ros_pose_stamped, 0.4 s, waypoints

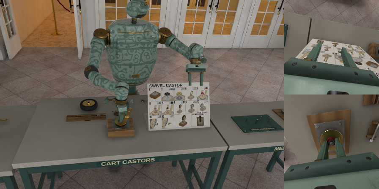R 548 -203 91, -2 -1 -100, -100 3 2, 21. L 569 260 300, 49 -10 -87, -19 -98 0, 60. Base. Camera 1600 -437 902, -82 28 -50, 29 95 6
right_pose: {position: {x: 0.5475, y: -0.2034, z: 0.0915}, orientation: {x: 0.698, y: -0.716, z: -0.004, w: 0.011}}
right_gripper: {position: 0.0211}
left_pose: {position: {x: 0.5693, y: 0.2596, z: 0.2999}, orientation: {x: 0.961, y: -0.091, z: 0.258, w: 0.026}}
left_gripper: {position: 0.0602}
base: {forward: 0.0000, left: 0.0000, turn_left: 0.000}

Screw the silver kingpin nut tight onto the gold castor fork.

right_pose: {position: {x: 0.5472, y: -0.2039, z: 0.0919}, orientation: {x: 0.707, y: -0.707, z: -0.006, w: 0.010}}
right_gripper: {position: 0.0112}
left_pose: {position: {x: 0.5690, y: 0.2598, z: 0.3000}, orientation: {x: 0.961, y: -0.091, z: 0.258, w: 0.026}}
